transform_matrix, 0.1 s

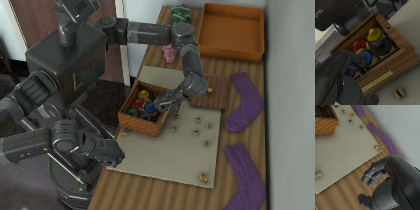R 432 -258 162, 1 0 -100, 70 71 0, 22, tips 15 29 125, 24 65 125, 6 65 125, -10 40 66, -21 39 59. L 449 100 83, 0 0 -100, 98 19 0, 45, tips 15 -17 124, 24 -77 125, 6 -76 125, -10 -41 65, -22 -39 59. Camera 867 -646 1074, -35 56 -75, 85 53 0
right matrix: -0.710 0.704 0.006 0.432 0.704 0.710 0.001 -0.258 -0.003 0.005 -1.000 0.162; gripper: 0.022; thumb: 0.015 0.029 0.125; index: 0.024 0.065 0.125; middle: 0.006 0.065 0.125; ring: -0.010 0.040 0.066; little: -0.021 0.039 0.059
left matrix: -0.187 0.982 0.002 0.449 0.982 0.187 0.001 0.100 0.000 0.002 -1.000 0.083; gripper: 0.045; thumb: 0.015 -0.017 0.124; index: 0.024 -0.077 0.125; middle: 0.006 -0.076 0.125; ring: -0.010 -0.041 0.065; little: -0.022 -0.039 0.059

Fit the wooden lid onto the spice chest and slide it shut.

right matrix: -0.710 0.704 0.005 0.432 0.704 0.710 0.001 -0.259 -0.003 0.005 -1.000 0.162; middle: 0.006 0.066 0.125; little: -0.021 0.040 0.060
left matrix: -0.187 0.982 0.004 0.448 0.982 0.187 -0.018 0.104 -0.019 0.000 -1.000 0.083; middle: 0.006 -0.077 0.125; ring: -0.010 -0.040 0.065; little: -0.022 -0.039 0.060
